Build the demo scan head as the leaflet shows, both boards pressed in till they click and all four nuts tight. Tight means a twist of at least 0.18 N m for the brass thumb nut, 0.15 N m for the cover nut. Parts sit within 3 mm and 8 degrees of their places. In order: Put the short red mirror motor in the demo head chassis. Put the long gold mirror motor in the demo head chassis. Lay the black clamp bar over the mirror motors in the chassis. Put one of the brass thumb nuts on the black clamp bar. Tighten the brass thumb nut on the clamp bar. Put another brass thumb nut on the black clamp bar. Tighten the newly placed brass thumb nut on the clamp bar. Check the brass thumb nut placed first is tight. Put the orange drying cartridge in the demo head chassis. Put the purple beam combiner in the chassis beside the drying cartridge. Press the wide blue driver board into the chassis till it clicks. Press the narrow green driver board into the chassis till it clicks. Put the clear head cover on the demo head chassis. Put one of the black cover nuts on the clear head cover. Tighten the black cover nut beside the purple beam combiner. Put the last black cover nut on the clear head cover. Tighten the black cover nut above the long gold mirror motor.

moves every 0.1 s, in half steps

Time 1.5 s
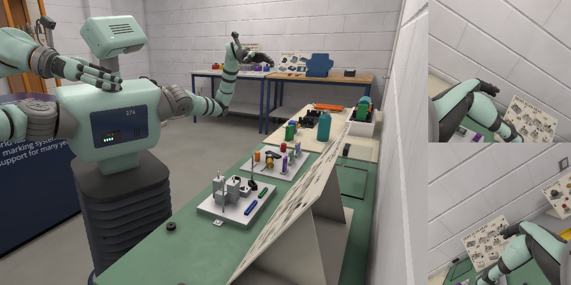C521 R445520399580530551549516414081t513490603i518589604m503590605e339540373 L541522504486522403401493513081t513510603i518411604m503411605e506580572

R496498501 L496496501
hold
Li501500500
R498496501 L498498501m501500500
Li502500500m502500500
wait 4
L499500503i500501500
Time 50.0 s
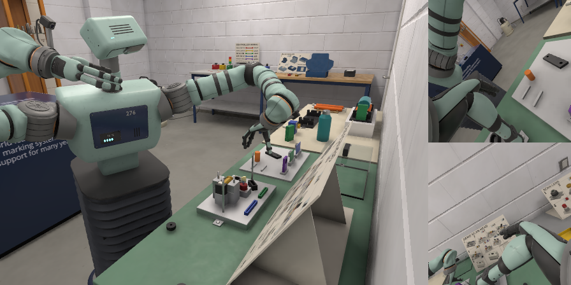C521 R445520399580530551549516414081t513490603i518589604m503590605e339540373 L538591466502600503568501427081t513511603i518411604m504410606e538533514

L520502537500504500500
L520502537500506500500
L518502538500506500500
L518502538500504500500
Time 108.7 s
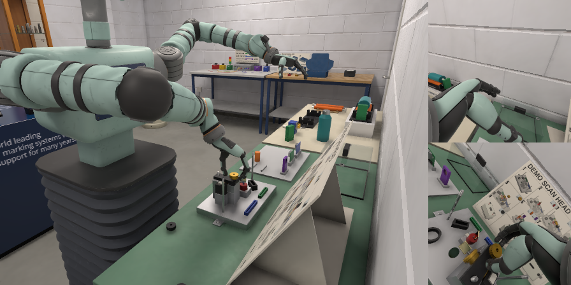C521 R513592421499600501595501470035t512516604i520563605m506563605e471523362 L573535501511564424401500485081t513509604i518414605m504412605e477492557

R495496498502396499500e462516420
R495498498502396499500
R497498497502398499500
R497498497502400499500
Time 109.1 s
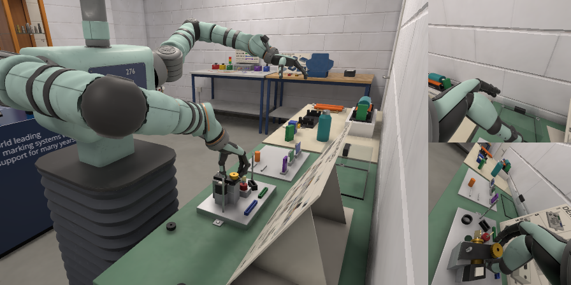C521 R513593421498600499589502546035t512516604i520563605m506563605e463525347 L573534501511564424401500485081t513509604i518414605m504412605e477492557

R499496496502408499500e497452493
R500494496502418499500
R505494496502422499500e497522497
R504496499500414500500
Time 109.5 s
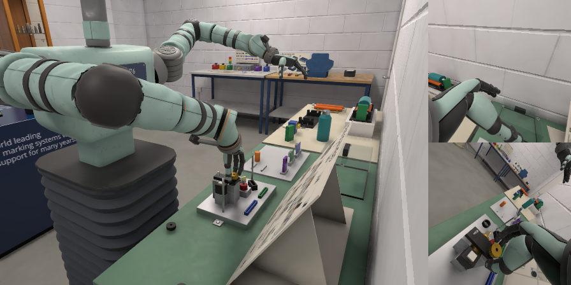C521 R514592420499600498544503590035t512516604i520563605m506563605e463521346 L573535501511564424401500485081t513509604i518414605m504412605e477492557

R499496498503404501500
R497496499503398501500
R498498501502398499500
R500498504500398500500
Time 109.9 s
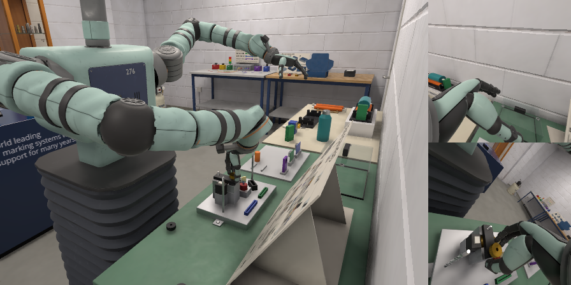C521 R514592420500600499469501595035t512516604i520563605m506563605e466534354 L573535501511564424401500485081t513509604i518414605m504412605e477492557

R498496505498396501500
R497496503497398499500e537488610
R496498501497414499500
R496496500497454499500
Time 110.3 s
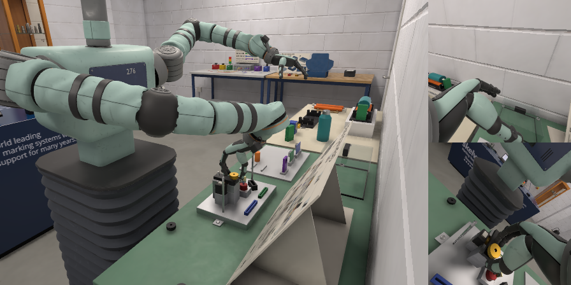C521 R514592421500600500416500555035t512516604i520563605m506563605e473534375 L574535502511564424401500485081t513509604i518414605m504412605e477492557

hold
R496498495497498499500
hold
hold
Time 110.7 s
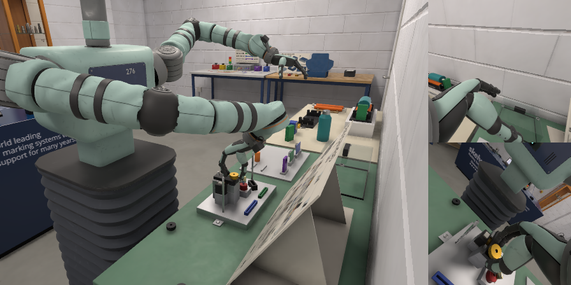C521 R514592421500600500415500553035t512516604i520563605m506563605e473534377 L573535501511564424401500485081t513509604i518414605m504412605e477492557

R498496501
hold
hold
Rt500505500i500496500m500496500
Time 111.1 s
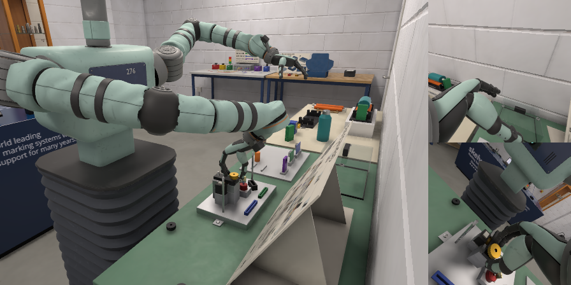C521 R514592421500600499415501553035t512516604i520563605m506563605e473534377 L573535501511564424401500485081t513509604i518414605m504412605e477492557

Rm500495500
Rt500505500i500496500
Rt500504500i500496500m500495500
Rt500504500i500496500m500495500
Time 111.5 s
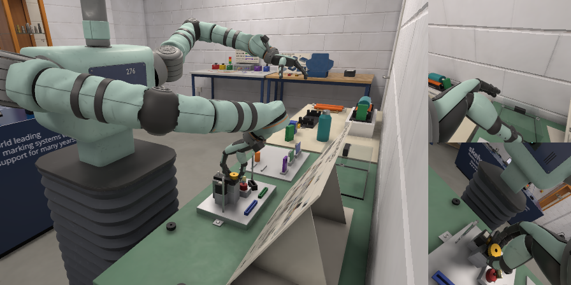C521 R514592421500600499415501553024t513521604i520558605m506557605e473534377 L573535501511564424401500485081t513509604i518414605m504412605e477492557

Rt500504500i500496500m500495500
Rt500499500i500496500m499500500
Rt500502499i499500500m500499499
Rt500506499i499499500m500497499
Rt501511497i499497499m500495498
R497498499500516500500t501510498
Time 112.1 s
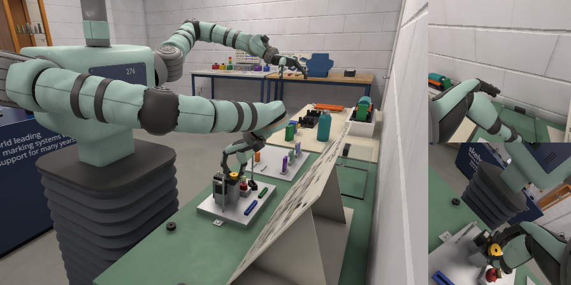C521 R514592421500600499416501555020t513523604i520556605m506555605e473534377 L573535501511564424401500485081t513509604i518414605m504412605e477492557

R497496499500556500500t501510498i500496499m500495499e485516444
R497496497500590500500
R496496495502600499500t501511497i499495498m500494498
R496496495502602499500i499495499
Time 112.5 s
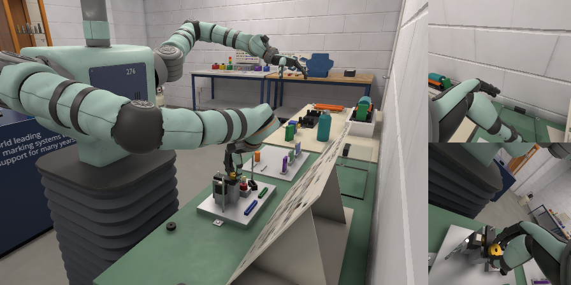C521 R514592421500600498458502591019t512524604i520555605m506556606e468537360 L573535501511564424401500485081t513509604i518414605m504412605e477492557

R497498497502602499500e464486420
R497498497502602499500t502509498m499492497
R495498498500600500500
R495498498500596500500
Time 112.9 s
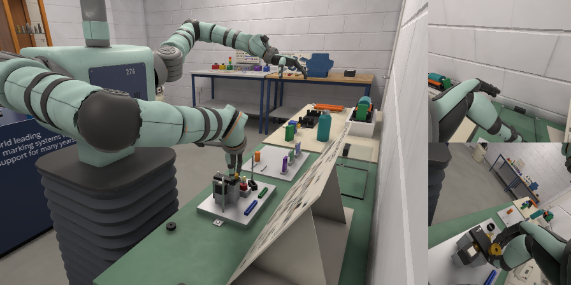C521 R514592421499600498542503591019t512524604i520556605m505556605e462529346 L573534501511564424401500485081t513509604i518414605m504412605e477492557

R493498498502590499500e495466487
R491498499502586499500e493516492
R493498498500592500500e500534506
R494498500499600498500
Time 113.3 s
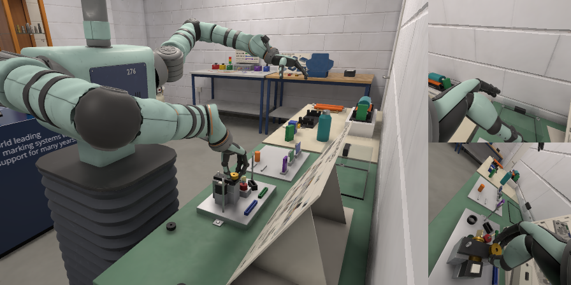C521 R513592421497600500590502543019t512525604i521556606m505556605e461528345 L574535501511564424401500485081t513509604i518414605m504412605e477492557

R494498502499604496500
R494498502499604498500
R496498501497602499500e541496575
R498498501497602499500
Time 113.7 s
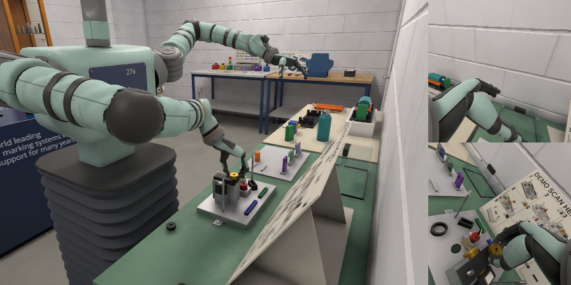C521 R513592421499600502594502467019t512525604i521556605m505556605e467531356 L573535501511564424401500485081t513509604i518414605m504412605e477492557

R498498501498600501500e538470590
R498498501496594501500e534442598
R497496499496568500500e524434583
R497496499497532499500
